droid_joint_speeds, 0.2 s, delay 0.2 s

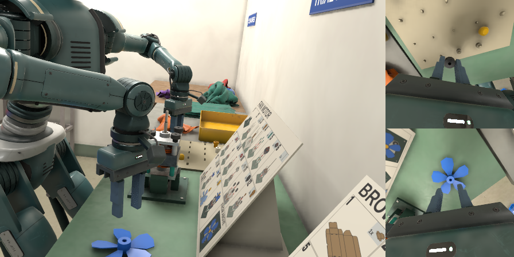R joints 89 76 -103 126 -99 78 -100, 345 -305 97, 1 1 -100, -48 -88 -1, 36. L joints 77 78 -97 130 -105 77 -150, 321 304 73, 0 0 -100, -41 -91 0, 25. Torso joints 379. Base. Camera 520 -864 421, -12 96 -27, 98 15 11

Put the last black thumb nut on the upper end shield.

[0.00, 0.00, 0.00, 0.00, 0.00, 0.00, 0.00, 0.67, 0.41, -0.59, 0.08, 0.15, 0.37, 0.33, 2.57, 1.00, 0.001, 0.000, 0.000, 0.00]
